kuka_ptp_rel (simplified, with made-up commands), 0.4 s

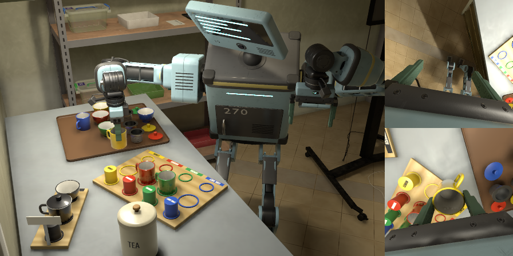R joints -46 75 92 131 96 -102 95, 305 -475 907, 0 -1 -100, -93 -36 1, 62. L joints 149 48 -82 119 -60 105 -104, 391 202 1058, 0 0 -100, 0 -100 0, 110. Torso joints 326. Base. Camera 1619 42 1654, -87 -16 -46, -17 98 0

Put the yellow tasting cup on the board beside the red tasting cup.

R: PTP_REL {A1 -0.54, A2 11.07, A3 -2.95, A4 -1.88, A5 -0.63, A6 3.38, A7 16.89}
R: GRIP(52.0)
L: PTP_REL {A1 0.07, A2 -0.05, A3 0.03, A4 0.08, A5 0.07, A6 -0.01, A7 0.14}
